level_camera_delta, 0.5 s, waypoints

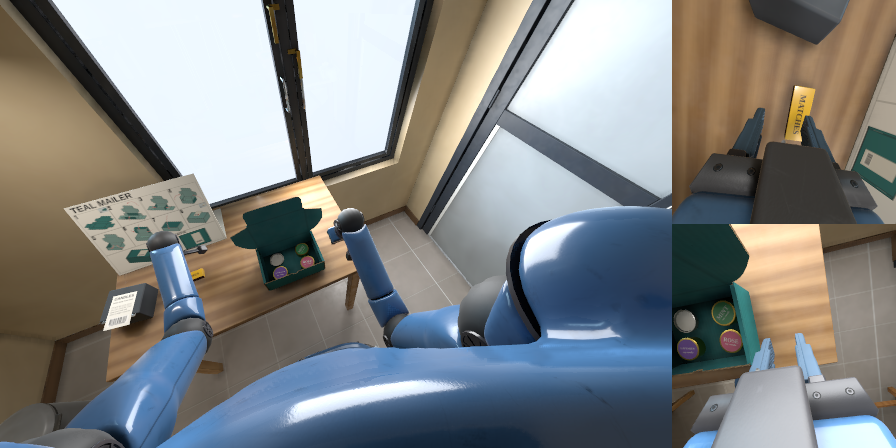R 9 723 443, -14 94 32, 92 0 40, 32. L -565 792 313, -24 97 -10, -42 -1 91, 53. Base. Camera 862, 0 82 58, 100 0 0

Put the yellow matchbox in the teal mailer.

R499503504499500500500 L499503503499500500500 B535499509
